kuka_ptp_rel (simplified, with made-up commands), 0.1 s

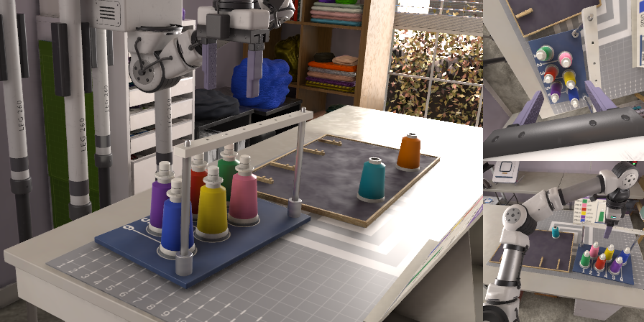R joints -10 119 80 75 64 105 22, 697 -295 255, 1 -1 -100, 100 -6 1, 80. Torso joints 639. Base. Camera 1244 -1022 436, -55 77 -32, 81 59 4

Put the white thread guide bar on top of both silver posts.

PTP_REL {A1 -1.51, A2 0.19, A3 -1.01, A4 2.56, A5 -0.78, A6 -0.34, A7 -1.36}
